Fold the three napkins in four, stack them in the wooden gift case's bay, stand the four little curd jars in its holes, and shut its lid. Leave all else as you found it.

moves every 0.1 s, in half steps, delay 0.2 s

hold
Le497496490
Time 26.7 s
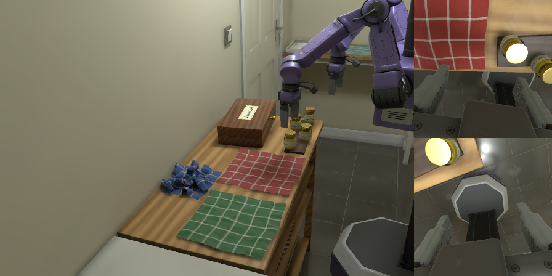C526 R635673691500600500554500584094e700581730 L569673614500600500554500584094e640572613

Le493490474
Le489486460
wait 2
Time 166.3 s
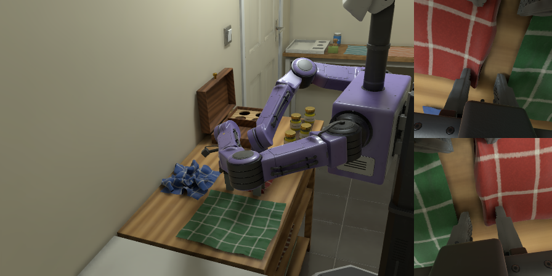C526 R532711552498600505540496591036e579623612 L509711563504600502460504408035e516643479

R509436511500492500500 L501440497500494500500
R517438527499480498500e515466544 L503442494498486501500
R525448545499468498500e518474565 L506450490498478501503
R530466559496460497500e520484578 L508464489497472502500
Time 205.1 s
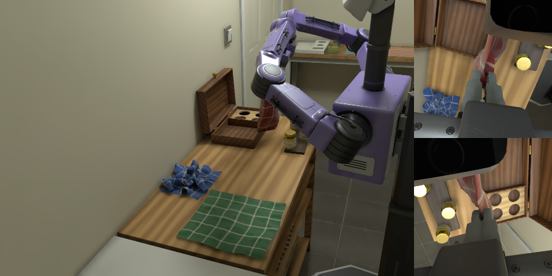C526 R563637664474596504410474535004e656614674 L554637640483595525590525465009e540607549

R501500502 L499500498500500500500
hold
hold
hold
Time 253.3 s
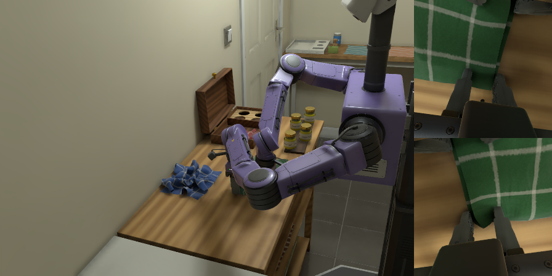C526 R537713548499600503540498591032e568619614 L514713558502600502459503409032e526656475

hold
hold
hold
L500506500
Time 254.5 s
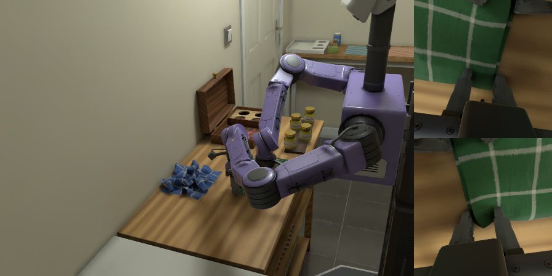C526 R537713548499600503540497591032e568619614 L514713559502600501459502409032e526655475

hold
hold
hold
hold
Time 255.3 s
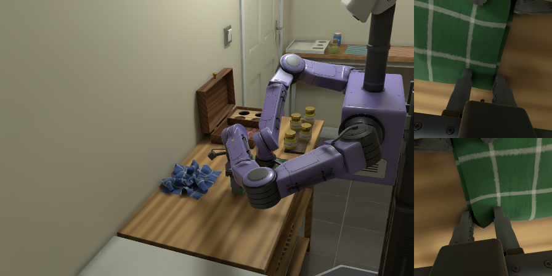C526 R537713548499600503540497591032e568619614 L514713559502600501459502409032e526655475

hold
hold
hold
hold
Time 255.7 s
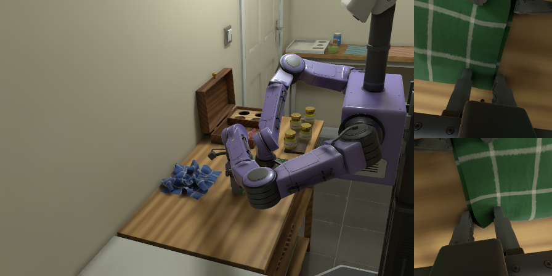C526 R537713548499600503540497591032e568619614 L514713559502600501459502409032e526655475

hold
hold
hold
hold
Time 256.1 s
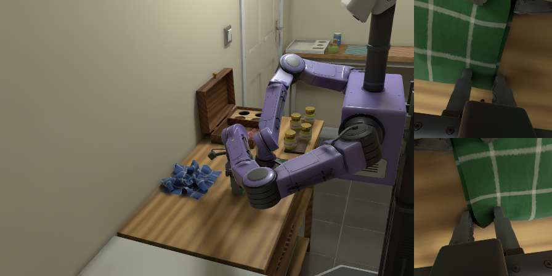C526 R537713548499600503540497591032e568619614 L514713559502600501459502409032e526655475

R499508503499500498496 L500508500500500500495
hold
R500506504500500500496 L501508502500500500495
R501506506502500499500 L502508503
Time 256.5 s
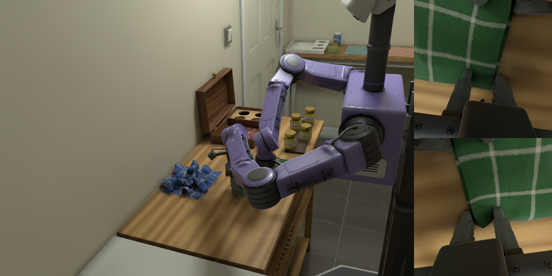C526 R537713548499600503540498591029e568619614 L514713559502600501459502409029e526655475

R501506506502500499496 L503508505499500498496
R501506506
R501508506502500499497 L502506503501500497497
R502506508 L503506505
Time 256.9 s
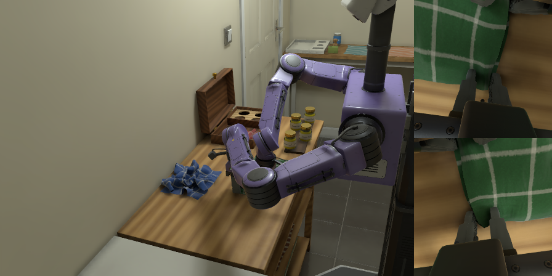C526 R538713548499600503541497591022e568619614 L514713559501600501459502409021e526655476

R501506506502500499496 L503508505502500499496
R503508505
R503506505502500499496 L502508503502500499496
R504506507 L503508505
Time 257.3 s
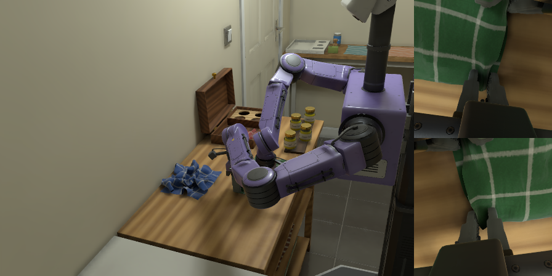C526 R538713549500600504541497591016e568618615 L514713560502600502459502409016e526655476

R501506506501500497497 L501508506501500497497
R502508508
R502506508503500496496 L501508506501500497497
R502506508503500498500
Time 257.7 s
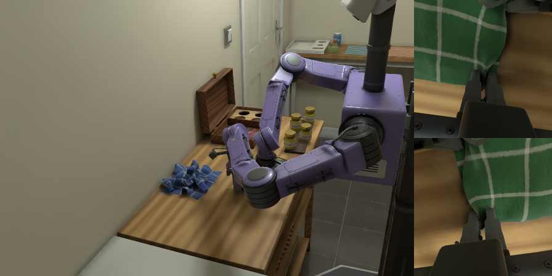C526 R538713550500600504541496591011e568618615 L515713560502600502459503409010e526655476

R501508506505500497497 L503508505503500498497
R501506506 L503508505503500498500
R501506506 L503508505503500498500
R502506508 L501508506
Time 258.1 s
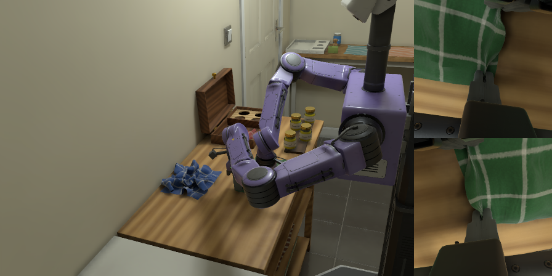C526 R538713550501600505541495591003e568618615 L515713561503600503459504409002e526656476

R502506508502500499500 L501508506
L500508504502500499490
hold
L501506502
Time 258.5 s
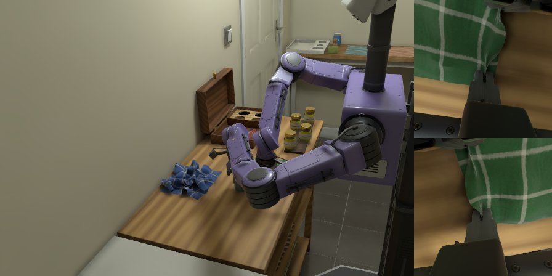C526 R539713551501600506541494591003e568617615 L515713562503600504459505409002e526656476

hold
hold
hold
hold
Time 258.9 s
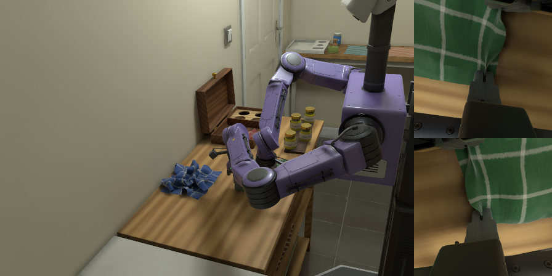C526 R539713551501600507541493591003e568617615 L515713562503600505459506409002e526656476

hold
hold
hold
hold
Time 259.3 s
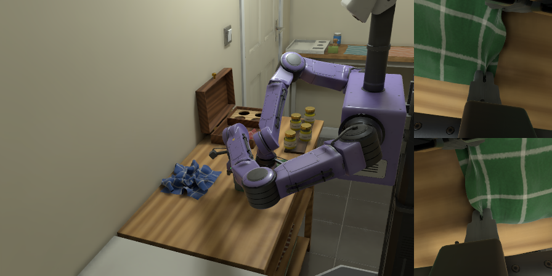C526 R539713551501600507541493591003e568617615 L515713562503600505459506409002e526656476

hold
hold
hold
hold
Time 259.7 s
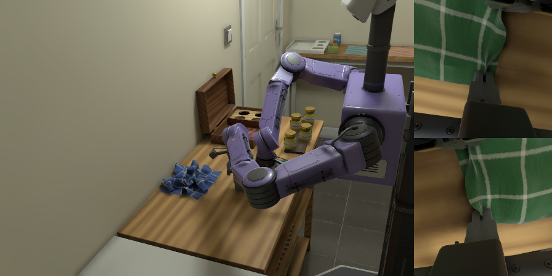C526 R539713551501600507541493591003e568617615 L515713562503600505459506409002e526656476

hold
hold
L498498501500500500510
L500494500499500498513
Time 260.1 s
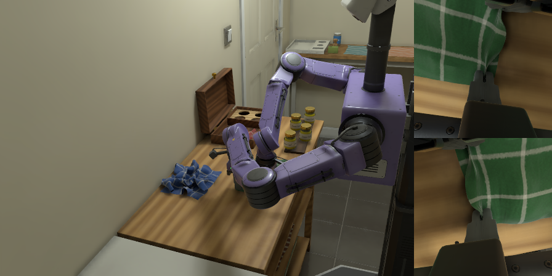C526 R539713551501600507541493591003e568617615 L515713562503600505459506409002e526656476

L497492495
L494492490497500499510
L494494485
L493496483497500502511
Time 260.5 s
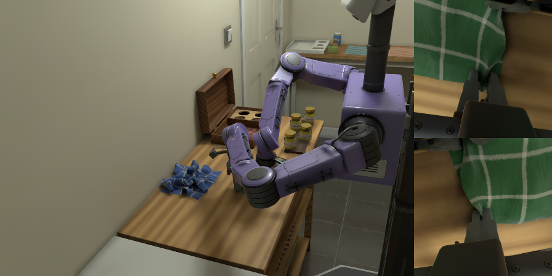C526 R539713551501600507541493591003e568617615 L515712562504600505459506409024e526655476

L493496483
L493496483497500502500
L493498488
hold
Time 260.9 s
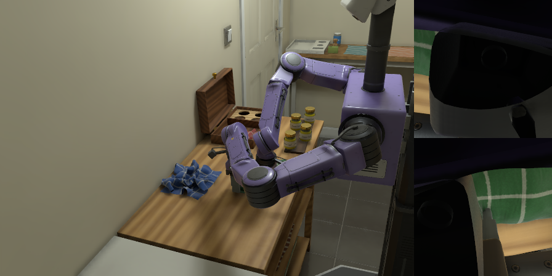C526 R539713551501600507541493591003e568617615 L514711559503600503459504409036e526654474

hold
hold
hold
hold
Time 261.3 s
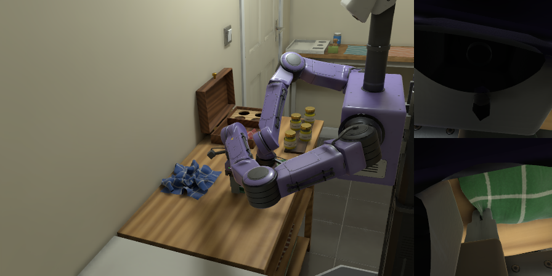C526 R539713551501600507541493591003e568617615 L514711558502600502459503409036e526653474

L500500500
hold
hold
hold
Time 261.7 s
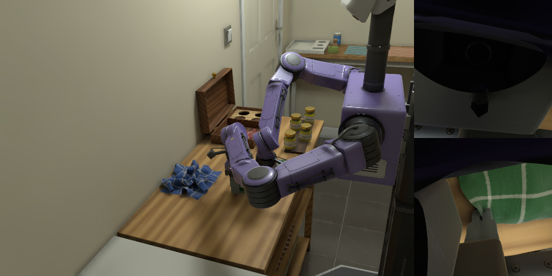C526 R539713551501600507541493591003e568617615 L513711558502600502459503409036e526653474

L505504504
L510508506
hold
L506506503
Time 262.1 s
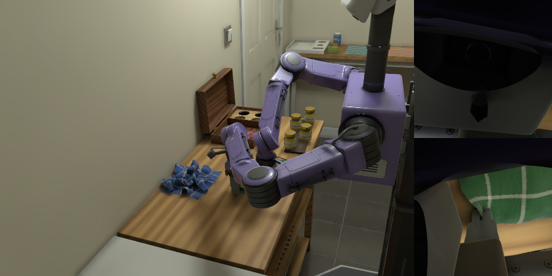C526 R539713551501600507541493591003e568617615 L514711558502600502459503409036e526653474

hold
hold
hold
hold
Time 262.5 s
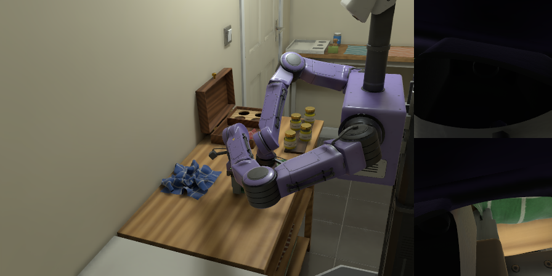C526 R539713551501600507541493591003e568617615 L515712558502600502459503409036e526654474

L500502500
L500506500
L500508500
L498510501
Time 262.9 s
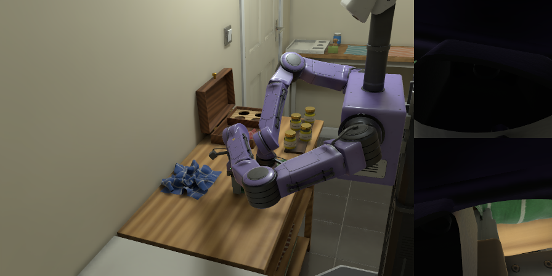C526 R539713551501600507541493591003e568617615 L515712558502600502459503409036e526654474

L498510501
L501510502
L500512500
L500510500
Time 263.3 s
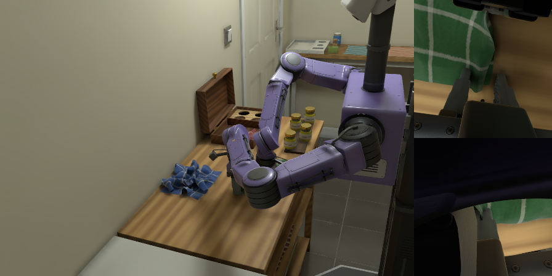C526 R539713551501600507541493591003e568617615 L515713558502600502459503409036e526654474

hold
hold
hold
hold
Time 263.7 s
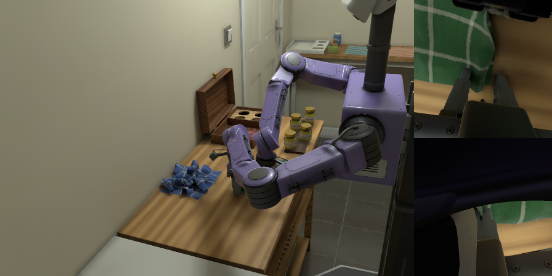C526 R539713551501600507541493591003e568617615 L515713558502600503459503409035e526654474

L500508500499500498500
hold
L500506500
hold
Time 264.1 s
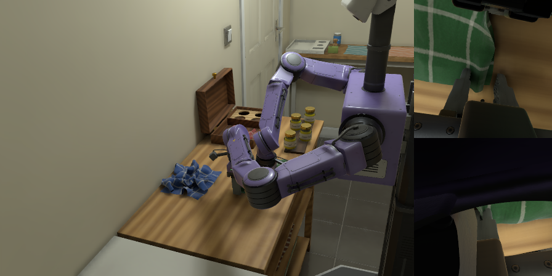C526 R539713551501600507541493591003e568617615 L515713558502600503459503409036e526654474

hold
hold
hold
hold
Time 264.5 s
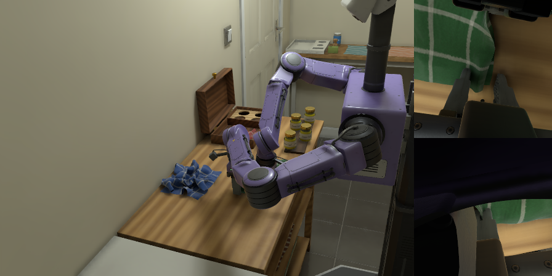C526 R539713551501600507541493591003e568617615 L515713558502600503459504409036e526654474

hold
hold
hold
hold
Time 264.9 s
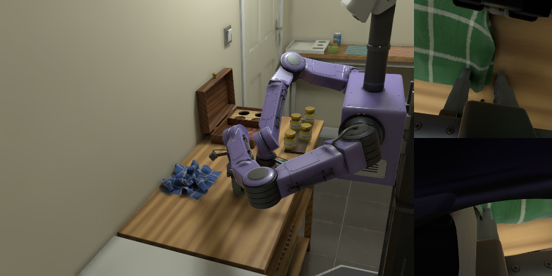C526 R539713551501600507541493591003e568617615 L515713558502600503459504409036e526654474

hold
hold
L500508500
L500508500502500499500
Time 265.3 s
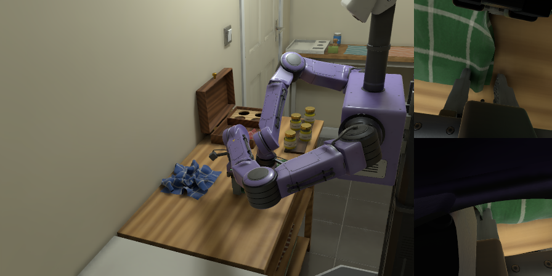C526 R539713551501600507541493591003e568617615 L515713558502600503459504409036e526654474

hold
L500506500
L500506500501500497500
L500508500
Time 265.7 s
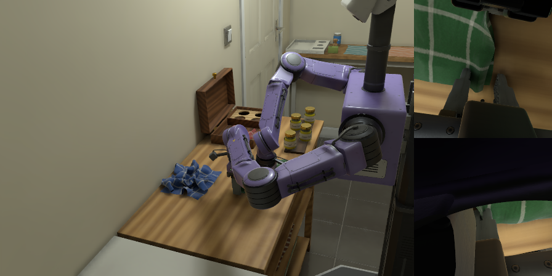C526 R539713551501600507541493591003e568617615 L515713558502600503459504409036e526654474

hold
hold
hold
hold
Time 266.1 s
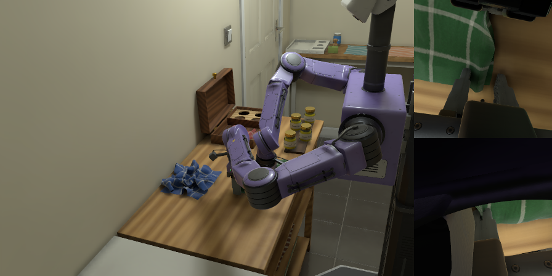C526 R539713551501600507541493591003e568617615 L515713558503600504459504409036e526654474

hold
hold
hold
hold
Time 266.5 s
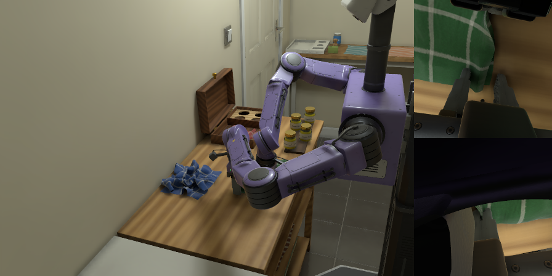C526 R539713551501600507541493591003e568617615 L515713558503600504459504409036e526654474

hold
hold
L501508502502500499496
hold
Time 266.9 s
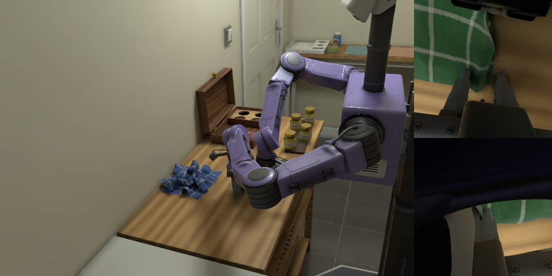C526 R539713551501600507541493591003e568617615 L515713558503600504459504409036e526654474

L501506506501500497495
L502506508501500497500
L503508510501500497494
hold
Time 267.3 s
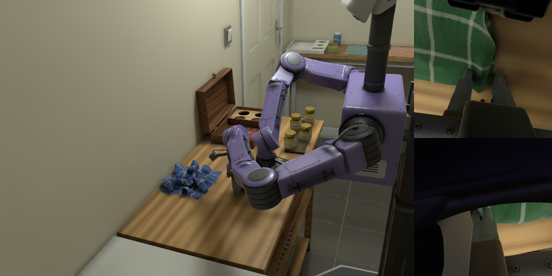C526 R539713551501600507541493591003e568617615 L515713558503600504459504409029e526654474

L501506506502500499496
L502506508
L502508508502500499495
hold
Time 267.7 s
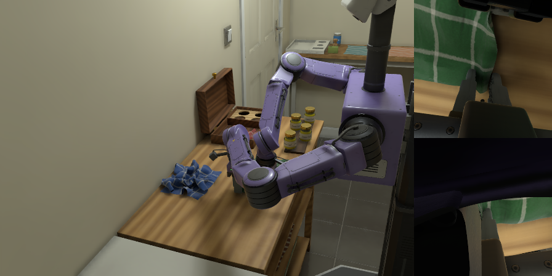C526 R539713551501600507541493591003e568617615 L515713559503600504460505409021e526654474

L503508505501500497496
L503506505501500497500
L503508505501500497496
L501508506503500498500
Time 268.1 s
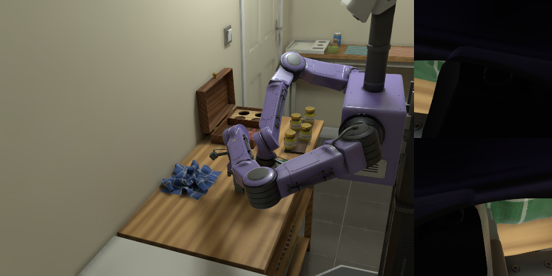C526 R539713551501600507541493591003e568617615 L516713560503600505459506409014e526654474

L501506506503500498496
L501506506503500498500
L501508506503500498497
L501508506
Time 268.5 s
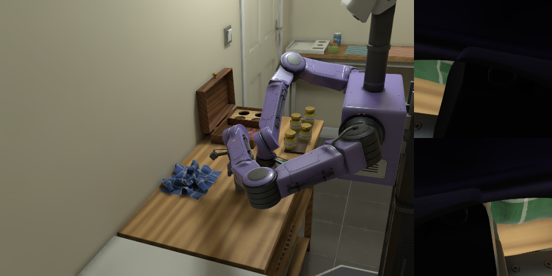C526 R539713551501600507541493591003e568617615 L516713561504600507459508409006e526655474

L501508506
L501508506
L501506506
L500506504500500500490
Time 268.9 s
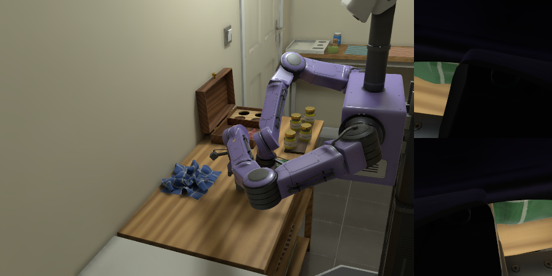C526 R539713551501600507541493591003e568617615 L517713562505600508460510409003e526655474

hold
hold
hold
hold
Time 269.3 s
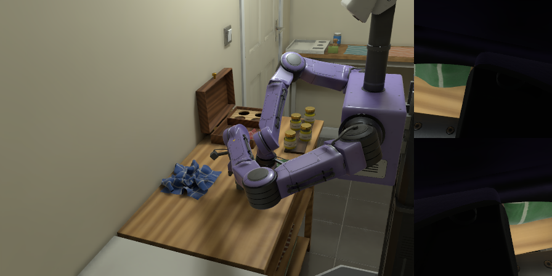C526 R539713551501600507541493591003e568617615 L517713562505600508460510409002e526655475

hold
hold
hold
hold
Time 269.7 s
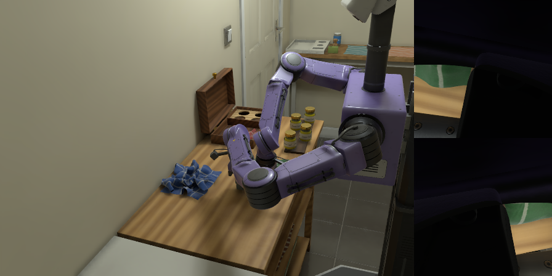C526 R539713551501600507541493591003e568617615 L517713562505600508460510409002e526655475

hold
hold
hold
hold
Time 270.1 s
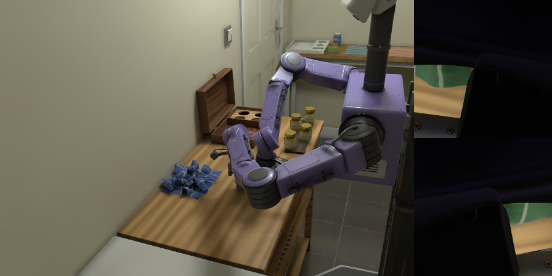C526 R539713551501600507541493591003e568617615 L517713562505600508460510409002e526655475

hold
R501500502 L498500501
R500494500 L497494499
R500484500 L496484497
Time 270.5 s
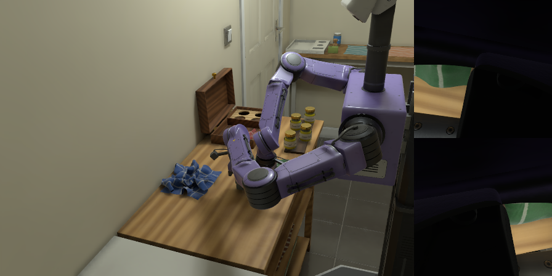C526 R539713551501600507541493591003e568617615 L517713562505600508460510409002e526655475

R501476497 L496476497
R501470497 L498470497
R501470497 L500470496
R499472498 L498472497
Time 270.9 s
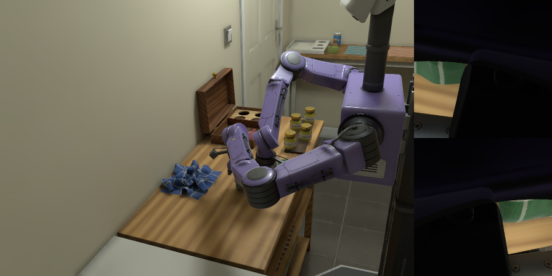C526 R539711551501600507541493591003e569615615 L516710562505600508460510409002e526653474

R499476498 L498476497
hold
R500490500
hold
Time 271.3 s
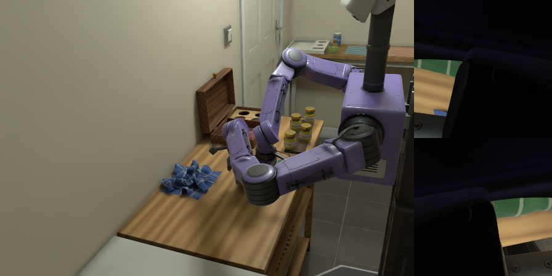C526 R539706551501600507541493591003e570613615 L516706561505600508460510409002e526651474

hold
L500500500
hold
hold
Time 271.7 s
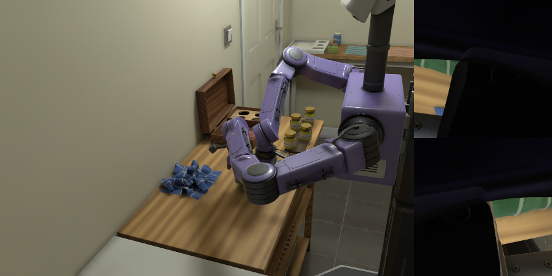C526 R539705551501600507541493591003e570613615 L516705561505600508460510409002e525651474

hold
hold
hold
hold
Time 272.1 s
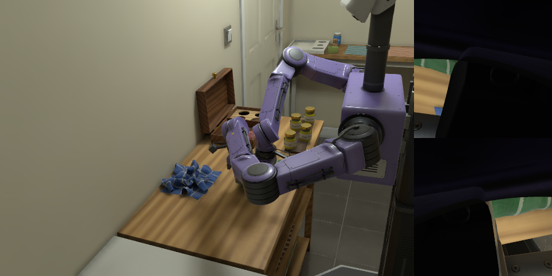C526 R539705551501600507541493591003e570613615 L516705561505600508460510409002e526650474

hold
hold
hold
R502492503e500500509 L502492503
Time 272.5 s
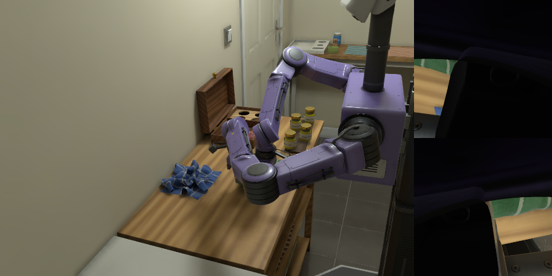C526 R539705551501600507541493591003e570613615 L516705561505600508460510409002e526650474

R505482509 L503480510497500499500
R507466517501500502500 L507466517e493488520
R509454525 L509454525
R512444530 L512444530497500499500
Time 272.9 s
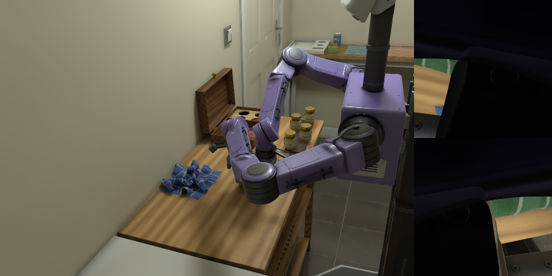C526 R539704551501600507540493591003e570611617 L516704562505600508460509409002e525649475

R514436533501500502500e526458538 L514436533496500497500
R515432535501498502500e529458541 L512432534
R516430537502498503500e532460542 L513430536496500497500
R515430540 L513430536496498497500
